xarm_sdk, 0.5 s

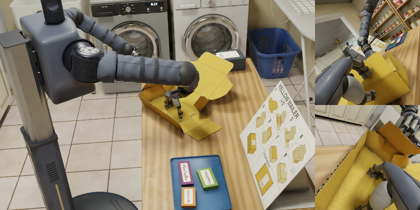R 497 -40 16, 0 1 -100, -8 100 1, 84, tips 15 -3 124, 21 96 126, 5 95 124, -12 97 121, -28 96 107. L 488 144 101, 9 -58 -81, -12 80 -59, 36, tips 15 -21 125, 24 -72 125, 6 -71 125, -10 -40 67, -22 -39 60. Base. Camera -311 -1394 1084, 40 74 -55, 86 -51 -7
right.set_servo_cartesian([497.0, -40.2, 16.0, 179.4, 0.1, -175.6])
right.set_gripper_position(743)
right.move_thumb(15.1, -3.4, 124.0)
right.move_index(21.0, 96.3, 125.8)
right.move_middle(4.8, 94.7, 124.3)
right.move_ring(-12.5, 96.8, 121.4)
right.move_little(-27.8, 96.0, 106.6)
left.set_servo_cartesian([487.7, 143.5, 100.7, -143.9, 0.4, -171.4])
left.set_gripper_position(316)
left.move_thumb(14.9, -21.0, 124.7)
left.move_index(23.9, -72.4, 125.1)
left.move_middle(5.8, -71.1, 125.3)
left.move_ring(-9.9, -40.2, 66.6)
left.move_little(-21.7, -38.9, 59.6)
base.move(0.0, 0.0, 0.0)

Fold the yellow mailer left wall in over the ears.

right.set_servo_cartesian([496.8, -42.6, 7.1, 179.9, -0.2, -175.6])
right.set_gripper_position(739)
right.move_thumb(14.8, -2.1, 124.1)
right.move_index(21.0, 96.3, 124.8)
right.move_middle(2.8, 97.7, 126.3)
right.move_ring(-12.5, 96.6, 121.4)
right.move_little(-27.2, 97.3, 105.9)
left.set_servo_cartesian([486.6, 217.6, 109.5, -149.2, 0.1, -171.3])
left.set_gripper_position(320)
left.move_thumb(14.8, -21.2, 124.7)
left.move_index(23.9, -72.9, 125.8)
left.move_middle(6.8, -72.2, 125.3)
left.move_ring(-9.9, -40.2, 66.9)
left.move_little(-21.4, -38.8, 58.9)
